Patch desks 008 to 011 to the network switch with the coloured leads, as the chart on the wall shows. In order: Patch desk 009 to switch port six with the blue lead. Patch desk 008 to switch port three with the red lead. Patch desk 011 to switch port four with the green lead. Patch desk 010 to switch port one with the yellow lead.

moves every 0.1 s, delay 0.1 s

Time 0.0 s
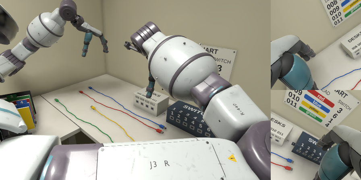C527 R526585419499600500575500566119t521486652i530630654m506630655e552562301 L442567506500600501425501434119t522514652i530370654m506370654e329579488

hold
R500497500e500505501 L500497500
R500490500e498511507 L500490499e505498500
R500481500e496510509 L499481499e507493499
R500474500501500499500e494503509 L499475500501500499500e507486498
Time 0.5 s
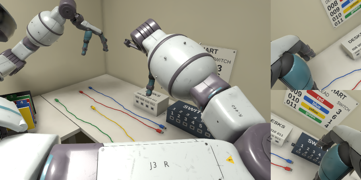C527 R526580419499600500575500566119t521486652i530630654m506630655e552565303 L442562506501600501425501434119t522514652i530370654m506370654e330578488

R499469500e493498510 L499469500e508482499
R498472499e493496509 L499471499e508482499
R499476499e493492506 L500476499e504481498
R500480500e493490503 L500480500e502481497
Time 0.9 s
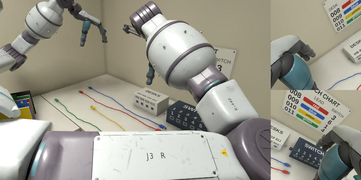C527 R526569419500600501575499566119t521486652i530630654m506630655e549564306 L441551506502600501425502434119t522514652i530370654m506370654e333572488

R500481500e492489502 L500481500e501482496
R500479500e491489502 L500479500e501481495
R500479500e489490502 L500479500e500480494
R500483500e487493501 L500483500e500481493
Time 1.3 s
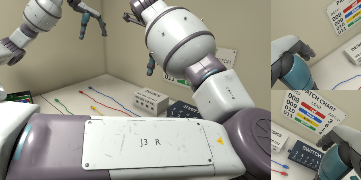C527 R526558419500600501575499566119t521486652i530630654m506630655e545558308 L441541506502600501425502434119t522514652i530370654m506370654e334561485

R500491501e486496499 L501490500e498484492
R501500502499500501500e487506501 L502500501499500501500e500493493
R501506501e492512504 L502505502e502501497
R501506501 L502505502
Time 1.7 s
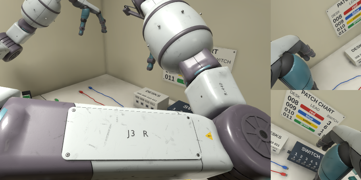C527 R526557419499600500575501566119t521486652i530630654m506630655e540560308 L442540506500600500425500434119t522514652i530370654m506370654e333558483

L501499501
hold
hold
Le496495500
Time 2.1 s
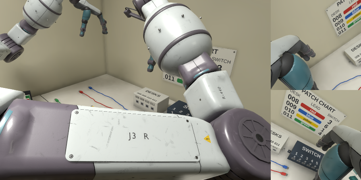C527 R526557419499600500575500566119t521486652i530630654m506630655e540561308 L442540506500600500425501434119t522514652i530370654m506370654e334558483

Le488485500
Le483478500
R500500500 Le483477500
Le484478499
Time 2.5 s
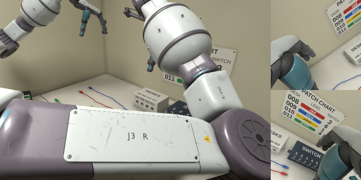C527 R526558420499600500575500566119t521486652i530630654m506630655e540560308 L442540507500600501425500434119t522514652i530370654m506370654e330553483

Le485479499
Le486480498
hold
hold
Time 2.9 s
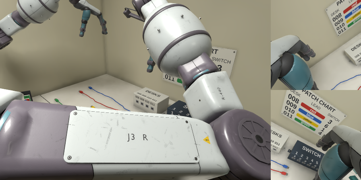C527 R526557419499600500575500566119t521486652i530630654m506630655e540560308 L442539506500600501425501434119t522514652i530370654m506370654e323543483

hold
hold
hold
hold
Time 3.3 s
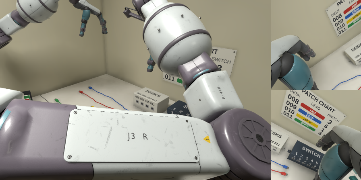C527 R526557419499600500575500566119t521486652i530630654m506630655e540560308 L442540506501600500425501434119t522514652i530370654m506370654e323543483

B500498493
B500493477
B499487459
B499482447
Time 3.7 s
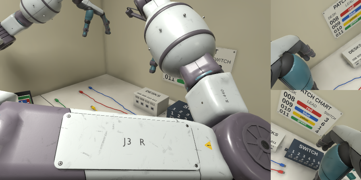C527 R532557410500600500579500561119t521486652i530630654m506630655e540560297 L454540502501600500421501438119t522514652i530370654m506370654e334543484

B499481444
B500483451
B500488466
B500495485
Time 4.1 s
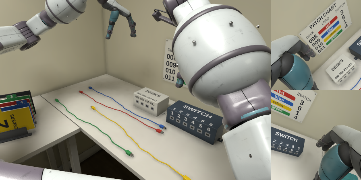C527 R550558379499600501587500549119t521486652i530630654m506630655e540560268 L486539481500600501413500450119t522514652i530370654m506370654e363543484

hold
hold
hold
hold
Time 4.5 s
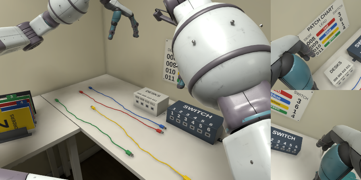C527 R548557381500600500587500549119t521486652i530630654m506630655e539560268 L484540483501600500413501451119t522514652i530370654m506370654e363543484

hold
hold
hold
hold
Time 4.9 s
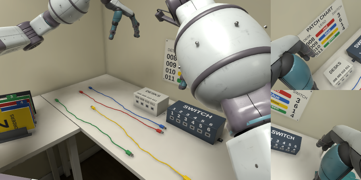C527 R549557379499600501587500549119t521486652i530630654m506630655e539560268 L485539482501600501413501451119t522514652i530370654m506370654e363543484

hold
hold
Li499500500m500508500
Li496500500m500539493
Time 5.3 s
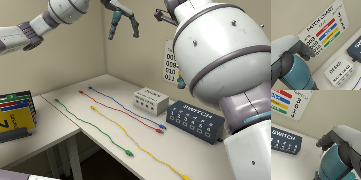C527 R549557380500600500587500549119t521486652i530630654m506630655e539560268 L485540482501600500413501451119t522514652i530370654m506372654e363543484

Li494500499m501567467
Li493500499m502561446
Li497499500m499533453
Lm501510472
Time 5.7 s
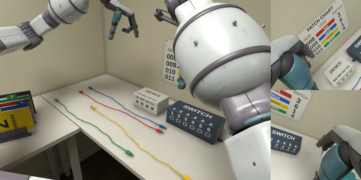C527 R549557380500600500587500549119t521486652i530630654m506630655e539560268 L485540482501600500413501451086t522514652i523370653m507444604e363543484

Li498500500
Lm501500495
hold
Ri499500500m500492500
Ri496500500m500468494
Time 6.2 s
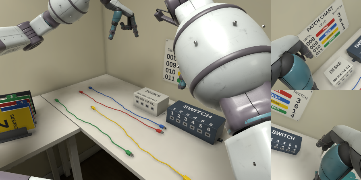C527 R549557380500600500587500549119t521486652i530630654m506630655e539560268 L485539482501600500413501451086t522514652i521370653m509445593e363543484

Ri493500499m501439471
Ri493500499m502437446
Rm502462453
hold
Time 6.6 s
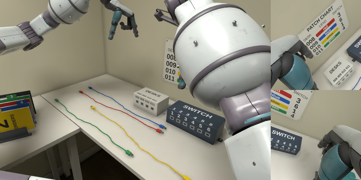C527 R549557380500600500587500549088t521486652i522629653m507560613e539560268 L485539482501600500413501451086t522514652i521370653m509445593e363543484

Rm501497491
Rm501499493
hold
Rm500500497
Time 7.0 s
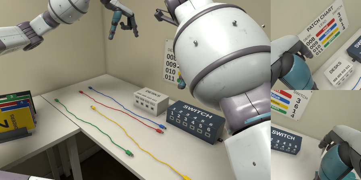C527 R549557380500600500587500549085t521486652i522629653m509554595e539560268 L485539482501600500413501451086t522514652i521370653m509445593e363543484

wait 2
Ri500498501 L500501500
R499503502t500504501i500489502e501497499 L497504503t500496501i500504501
R499506505499499499500t500507502i500486502e502493498 L494508507501499501500t500493501i500507502
R498510509t500509501i500486501e502490499 L488516514502499501500t500491501i500509501
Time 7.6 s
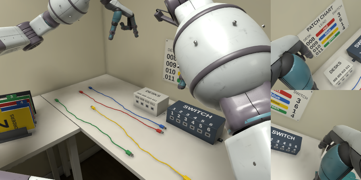C527 R549558380500600500587500549079t522488653i522622655m508554593e540559268 L484541483500600501413501451082t522511653i521373654m509445593e362543484

R496514514499498498500t500510501i500490500e501494504 L482523520503498501500t500490501i500510501
R494521519498498497500t500511500i500490500 L477530525503498502500t500490500i500510500
R493526522497497497500t500510500i500490500 L475534528503498502500t500489500i500510500
R494527525497497497500t500509500i500489500 L475535530504498502500t500490500i500510500
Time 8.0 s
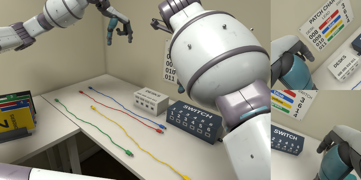C527 R548564385502600498586499551061t522500654i522609655m508554593e540558270 L478549490498600504414501449065t522500654i521385655m509445593e352544482

R494529525497497497500t500509500i500489500 L475535529504497502500t500490500i500510500
R494529525497497496500t500509500i500489500 L475534528504497502500t500489500i500510500
R493529525497496496500t500509500i501489500 L475534528504498502500t500490500i500511500
R493529525497496496500t500509500i501489500 L474534528504498502500t499491500i500511500
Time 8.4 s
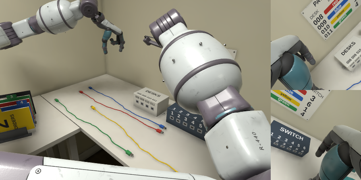C527 R545578397508599492583498555040t522513654i522593655m508554593e538564281 L466566505494599510416501445043t522486653i521399655m509445593e334540478

R493530526497497496500t500510500i501494500e495507520 L474535529504497502500t500491500i501511500
R493530526497497496500t500510500i501494500e495506521 L475535529504497502500t500491500i501511500
R493529526497497496500t500510500e494507521 L475535529504498503500t500491500i501507500
R493531525497497497500t500511500i500497500e493510522 L475535528504498503500t500490500i501505500
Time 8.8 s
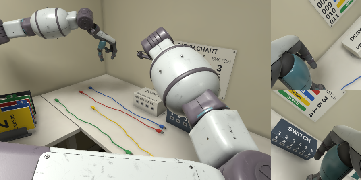C527 R543590408514598488580496560024t522525654i523584655m508554593e536567291 L455581518490598516418501442025t521475654i522413655m509446593e325536475

R494529526497496496500t500505499i500494499m500500499e493509522 L475534529505498502500t500498499i500504499
R493530525497496496500t501518495i502482495m500500497e492509522 L475535528504498502500t502484496i503520495m500500497
R493529525498497496500t500502500i500501500m500500501e491509522 L475535528504498502500t500499500i500502500m499500500
R493529526498497496500m500500501e490508523 L475534529505497502500t500495499i500503500m499500500
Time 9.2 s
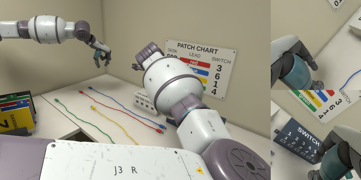C527 R541603419519597483577496564003t522539651i525571652m509554591e533570301 L445596531486597521420502440006t522463652i524427652m509445591e320533473

R493530526497496497500t499494502 L475535528504497502500t501481495i502514495m500500498
R493530526497496497500 L475535528504498502500t499502501i499497501m500500501
R493530525497496496500 L475534529504498502500i498490502
R493530525497497496500 L475535528504498502500i498486504m500500502
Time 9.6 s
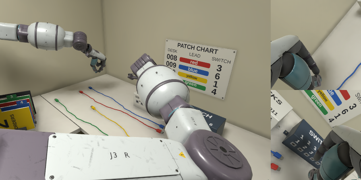C527 R538616430525595479573496568013t522534653i523581655m509554593e528574312 L434611543482595526422503437000t522457651i524428653m508446592e319533472

R494529525498497496500e487506524 L475534528505498502500
R493528525498496496500e487505523 L475534528505497502500
R494527523498496497500e486506522 L476534527504497502500
R494523520498497497500e487507519 L479531524504498502500
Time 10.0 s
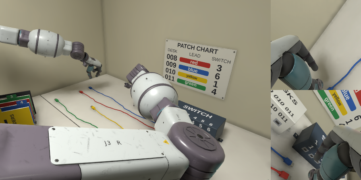C527 R536628441531592476570495572013t521534653i523581655m509554593e522577322 L423625556478593531425504434013t521465653i523418655m508445593e320536473

R496519515498498497500e490505516 L482526521504499502500
R497513510 L487518515
R498507506500499499500 L492511509502499501500
R499502503 L496504504
